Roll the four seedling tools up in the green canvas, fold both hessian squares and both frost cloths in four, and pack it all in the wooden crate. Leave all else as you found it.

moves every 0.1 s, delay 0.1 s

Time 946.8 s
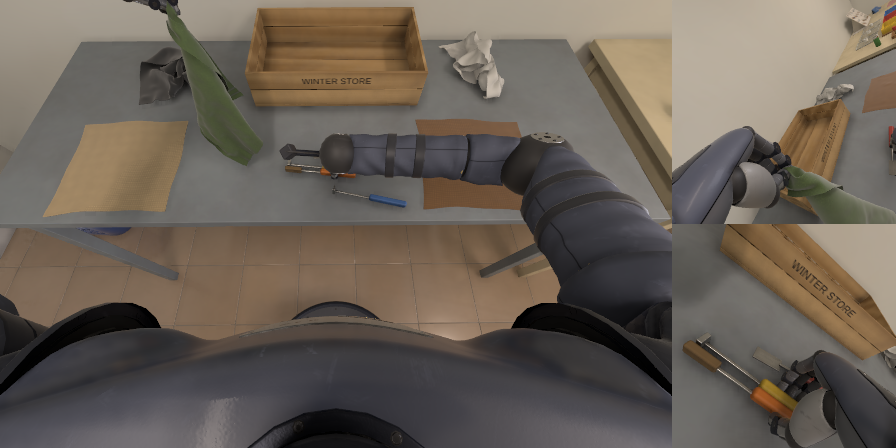C566 R501644359500600500507500600026t516529623i521570625m504571625r488570621l473569609e577582316 L433560374524594524433534434000t515445618i523443626m504452622r488450622l472448610e372553282 E500566

hold
hold
Rt501516495
hold
hold
hold
hold
hold
hold
hold
hold
Rm500497499
hold
hold
hold
hold
hold
hold
hold
Rt500516495
hold
hold
hold
hold
Rt501516495
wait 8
Rt500513496i500491498m499498499
Rt500514496m499497499
Rt501516495i500490497m500497499
Rt501517495i500488498m500496500l500498500
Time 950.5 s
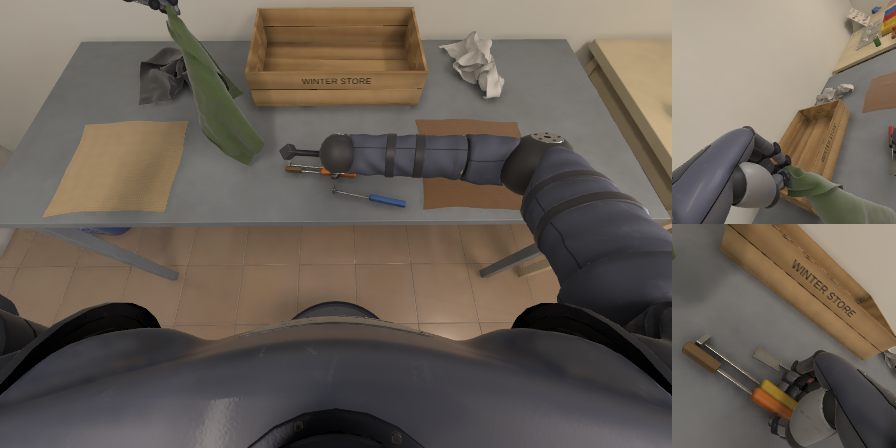C566 R501644359500600500507500600026t515529624i521570625m503571624r488570621l473569609e577582316 L433560374524594524433534434000t515445618i523443626m504452622r488450622l472448610e372553282 E500566

hold
Rm500496499
Ri500488497
hold
hold
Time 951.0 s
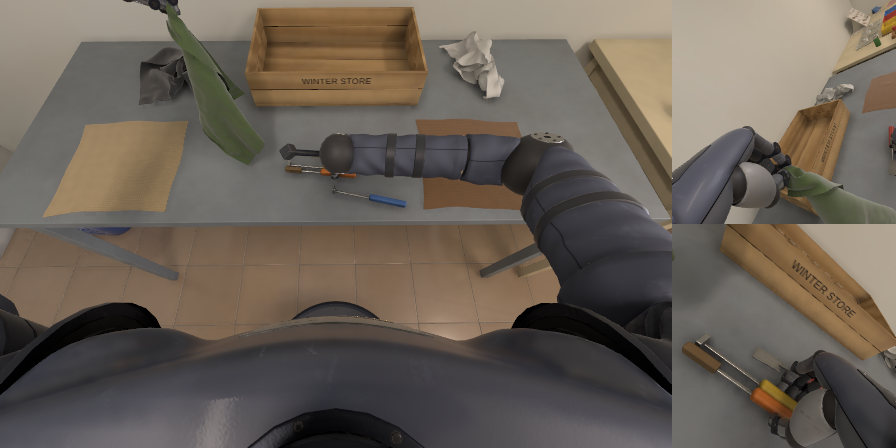C566 R501644359500600500507500600026t515529624i521570626m503570625r488570621l473567609e577582317 L433560374524594524433534434000t515445618i523443626m504452622r488450622l472448610e372553282 E500566

hold
hold
hold
hold
hold
